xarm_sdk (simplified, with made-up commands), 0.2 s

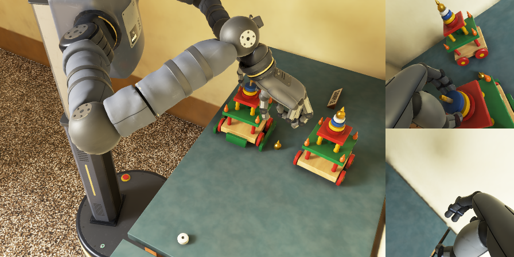R 545 -353 510, 0 0 -100, 99 -10 0, 48, tips 15 16 124, 23 78 125, 6 79 125, -10 40 66, -21 39 59. L 488 103 224, 3 0 -100, -99 16 -3, 36, tips 15 -21 124, 24 -72 125, 6 -72 125, -10 -43 56, -22 -41 51. Base. Camera 447 -990 1101, -10 69 -71, 99 15 0
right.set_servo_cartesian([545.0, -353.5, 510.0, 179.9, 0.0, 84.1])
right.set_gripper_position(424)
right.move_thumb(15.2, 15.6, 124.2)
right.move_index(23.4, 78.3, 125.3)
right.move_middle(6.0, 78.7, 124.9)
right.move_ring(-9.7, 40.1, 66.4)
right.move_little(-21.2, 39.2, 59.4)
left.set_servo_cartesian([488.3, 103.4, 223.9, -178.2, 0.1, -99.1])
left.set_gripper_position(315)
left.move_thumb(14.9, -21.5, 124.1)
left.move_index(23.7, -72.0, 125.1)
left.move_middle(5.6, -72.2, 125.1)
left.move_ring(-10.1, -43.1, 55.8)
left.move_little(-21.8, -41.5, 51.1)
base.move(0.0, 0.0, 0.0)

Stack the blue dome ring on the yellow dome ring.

right.set_servo_cartesian([520.9, -360.3, 463.8, 180.0, 0.0, 75.6])
right.set_gripper_position(425)
right.move_thumb(15.3, 15.5, 124.2)
right.move_index(23.4, 78.3, 125.2)
right.move_middle(6.0, 77.8, 125.4)
right.move_ring(-9.8, 40.9, 66.1)
right.move_little(-20.7, 39.2, 59.4)
left.set_servo_cartesian([488.5, 103.3, 225.7, -178.3, 0.1, -99.1])
left.set_gripper_position(349)
left.move_thumb(14.9, -19.5, 124.1)
left.move_index(23.7, -75.0, 125.1)
left.move_middle(5.6, -75.2, 125.1)
left.move_ring(-10.4, -42.6, 55.9)
left.move_little(-21.2, -41.0, 51.6)
